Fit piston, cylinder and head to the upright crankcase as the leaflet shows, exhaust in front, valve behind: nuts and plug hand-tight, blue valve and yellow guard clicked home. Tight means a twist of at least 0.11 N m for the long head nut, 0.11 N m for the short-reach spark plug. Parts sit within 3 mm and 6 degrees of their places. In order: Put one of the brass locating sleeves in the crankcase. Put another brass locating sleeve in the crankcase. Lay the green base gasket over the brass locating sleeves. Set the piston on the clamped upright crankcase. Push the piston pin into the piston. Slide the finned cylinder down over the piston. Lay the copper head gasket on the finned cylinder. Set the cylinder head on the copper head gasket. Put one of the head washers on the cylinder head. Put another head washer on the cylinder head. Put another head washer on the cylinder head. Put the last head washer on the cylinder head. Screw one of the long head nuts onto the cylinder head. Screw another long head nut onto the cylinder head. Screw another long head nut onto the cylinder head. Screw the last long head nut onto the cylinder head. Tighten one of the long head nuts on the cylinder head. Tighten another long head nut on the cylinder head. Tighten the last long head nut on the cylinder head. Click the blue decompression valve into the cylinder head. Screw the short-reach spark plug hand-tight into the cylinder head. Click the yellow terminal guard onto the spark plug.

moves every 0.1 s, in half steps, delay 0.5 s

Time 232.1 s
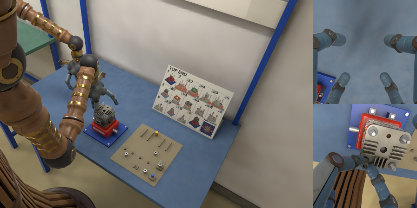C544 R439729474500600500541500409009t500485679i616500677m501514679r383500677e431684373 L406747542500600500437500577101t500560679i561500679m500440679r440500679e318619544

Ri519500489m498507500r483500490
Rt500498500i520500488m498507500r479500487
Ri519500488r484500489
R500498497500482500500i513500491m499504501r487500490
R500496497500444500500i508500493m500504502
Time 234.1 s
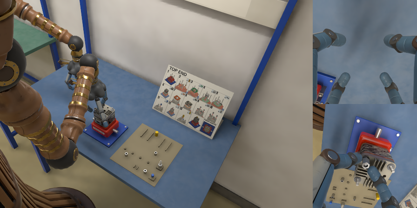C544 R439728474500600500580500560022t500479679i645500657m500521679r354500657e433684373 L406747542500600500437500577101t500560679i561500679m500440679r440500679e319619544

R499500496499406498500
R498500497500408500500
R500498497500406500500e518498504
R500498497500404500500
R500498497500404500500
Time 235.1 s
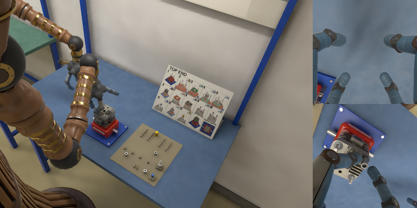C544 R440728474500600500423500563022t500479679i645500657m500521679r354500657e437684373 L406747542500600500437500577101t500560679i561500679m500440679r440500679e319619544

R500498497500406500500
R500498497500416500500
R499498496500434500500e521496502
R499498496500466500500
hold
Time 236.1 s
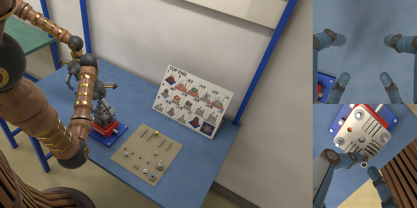C544 R439728474500600500440500420022t500479679i645500657m500521679r354500657e443683373 L406747542500600500437500577101t500560679i561500679m500440679r440500679e318619544

Rt500505500m500494500
R499502496
Rt500504500m500494499
Rt500499500m500494499
Rt500501500m500498499
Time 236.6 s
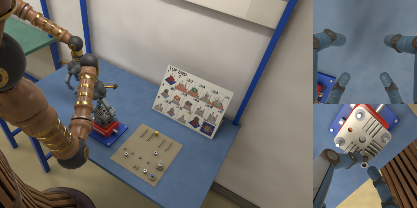C544 R439728474500600500440500420022t500479679i645500657m500521679r354500657e443683373 L406747542500600500437500577101t500560679i561500679m500440679r440500679e318619544

Rt500504498i499500502m500494497r501500501
Rt500508496i496500504m500489493r505500504
R500500497500504500500t500511494i492500506m500486491r509500508
R499500496500526500500i492500506
R499498496500554500500i492500506r508500506
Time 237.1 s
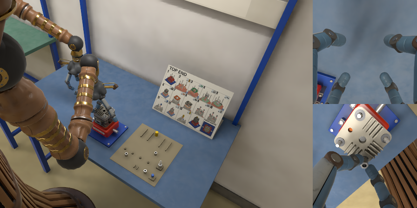C544 R440728474500600500440500420012t500484679i645500657m500515679r354500657e442683372 L406747542500600500437500577101t500560679i561500679m500440679r440500679e318619544

R498498497500578500500i492500506r508500506
R498498497500592500500i492500505r508500506
R499498496500596500500i492500505r508500505
R499498496500598500500i492500505m500487493r505500503
R499498496500598500500i492500505r502500501
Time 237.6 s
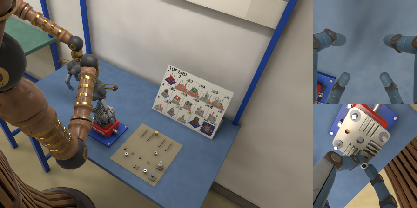C544 R439729474500600500429500429009t500484678i638500664m500513678r362500664e442683372 L406747542500600500437500577101t500560679i561500679m500440679r440500679e318619544

R499498496500596500500i491500505r504500502
R499498496500594500500i492500504m502486492
R499498496500592500500
R499498496500594500500i496500502r504500502
R499498496500594500500
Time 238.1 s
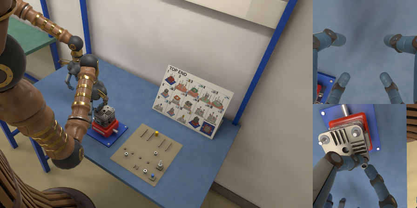C544 R439729474500600500401500511009t500485678i626500672m499513678r373500672e438684373 L406747542500600500437500577101t500560679i561500679m500440679r440500679e318619544

R499498496500594500500r504500502
R499498496500594500500
R499498496501594502500r503500501
R499498496501592502500
R498498494500592500500r503500501
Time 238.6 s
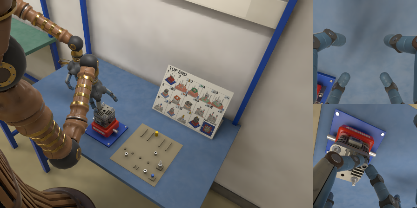C544 R439729475500600500447500585009t500485678i617500677m499514679r378500674e436684373 L406747542500600500437500577101t500560679i561500679m500440679r440500679e318619544

R498498494500594500500
R498498494500594500500
R498498494500594500500
R499498496501594502500
R498498497501594502500t500508496m498484491r501500500
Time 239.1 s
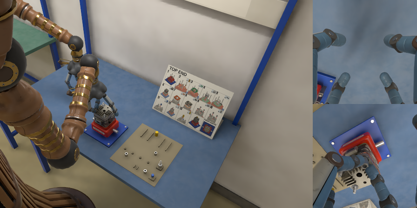C544 R440729475500600500534500594009t500486678i616500677m500514679r382500676e434684373 L406747542500600500437500577101t500560679i561500679m500440679r440500679e318619544

R498498497500594500500
R498498497500592500500
R498498497501592502500
R498498497501594502500
R498498497500594500500
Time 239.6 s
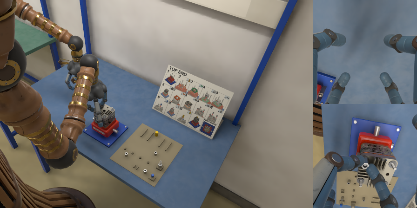C544 R440729474500600500595500531009t500486678i616500677m502514679r384500677e432684373 L406747542500600500437500577101t500560679i561500679m500440679r440500679e318619544

R499498496500592500500m497484491
R499498496502580499500
R498498497502562499500t500507496m497487493
R498498497500536500500t500503498m499495497
R499498496501514502500t500499500m500501500
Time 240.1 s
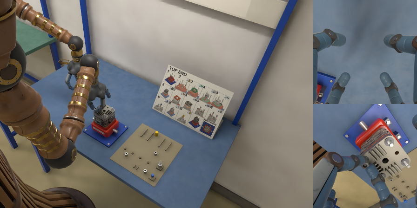C544 R440729474500600500583500444009t500485678i616500677m502514679r385500677e431684373 L406747542500600500437500577101t500560679i561500679m500440679r440500679e318619544

hold
R498498497500498500500t500499500m500502500
Rt500498500m500503500
Rt500496500m500505500
Rm500504500
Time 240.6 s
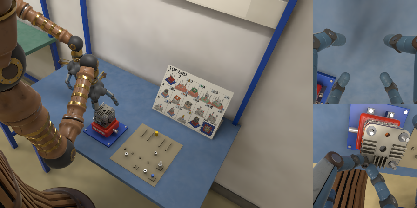C544 R440729474500600500539500408010t500484679i616500677m502514679r385500677e431684373 L406747542500600500437500577101t500560679i561500679m500440679r440500679e318619544

Rt500499499
hold
R500498497500498500500t500501500
R500498497500468500500m500502501
R500498497500430500500
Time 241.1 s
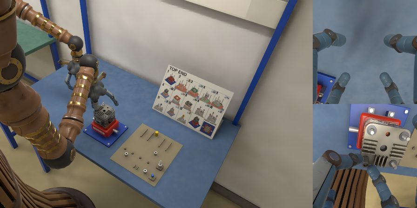C544 R439729474500600500539500408016t500481679i616500677m502517679r385500677e431684373 L406747542500600500437500577101t500560679i561500679m500440679r440500679e318619544

R500496497502410499500m500502501
R500496497502406499500
R499496496500408500500i507500497r493500497
R499498496500408500500t500499500i517500491m499501500r482500490e515498507
R500498497500406500500i521500488m499500500r480500489
R500498497500406500500i520500486r480500487
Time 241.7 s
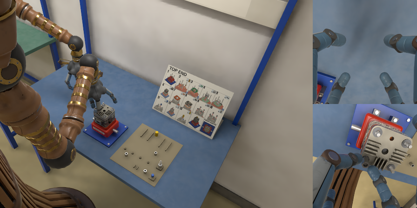C544 R439729474500600500555500416019t500480679i616500677m501519678r385500677e431684373 L406747542500600500437500577101t500560679i561500679m500440679r440500679e319619544

R498500497500408500500i512500491r487500491
R499500496499408498500m499500500r491500493
R500498497499408498500i503500497r495500496
R500498497500408500500i505500496
R500498497500406500500
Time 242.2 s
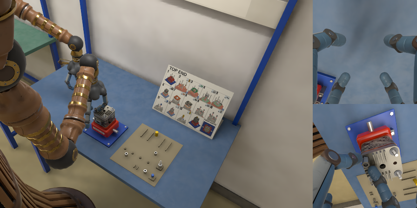C544 R439728474500600501600500500021t500480679i630500670m501521679r370500669e433684373 L406747542500600500437500577101t500560679i561500679m500440679r440500679e319619544

R500498497500406500500i508500493r499500499
R499498496500408500500i505500496
R499500496500408500500i503500497
R499500498500408500500r498500498
R499498498502408499500
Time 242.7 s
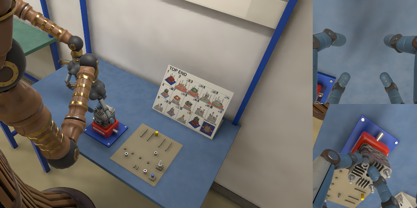C544 R439728474500600500569500572021t500480679i639500664m500521679r355500659e434684373 L406747542500600500437500577101t500560679i561500679m500440679r440500679e318619544

R500498497502406499500
R499498496499404498500
R499498496499404498500
R500498497500404500500
R500500497500404500500e520496503
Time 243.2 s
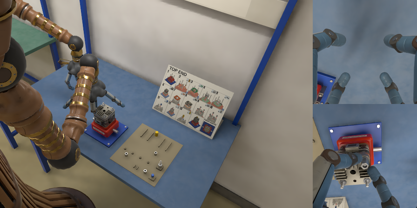C544 R439728474500600500478500598021t500480679i645500658m500521679r356500659e435684373 L406747542500600500437500577101t500560679i561500679m500440679r440500679e318619544

R500500497502402499500
R499498496502402499500
R499498496500404500500
R499498496499404498500
R500498497499410498500
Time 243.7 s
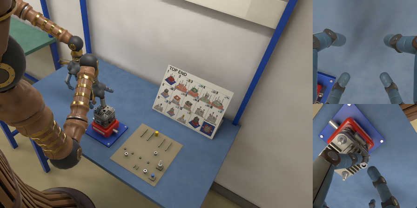C544 R439728474500600500409500541021t500480679i646500658m500521679r356500659e437684373 L406747542500600500437500577101t500560679i561500679m500440679r440500679e318619544

R500498497500420500500
R500500497500446500500
R499500496500478500500
hold
hold
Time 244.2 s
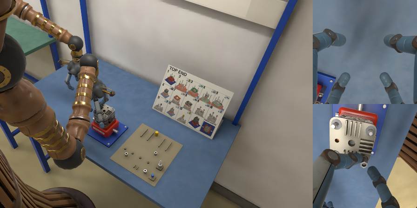C544 R439728474500600500413500451021t500480679i646500658m500521679r356500659e440683373 L406747542500600500437500577101t500560679i561500679m500440679r440500679e318619544

hold
R500500497
R500504497t500503500m500497500r498500498
Rt500505500m500494500
hold
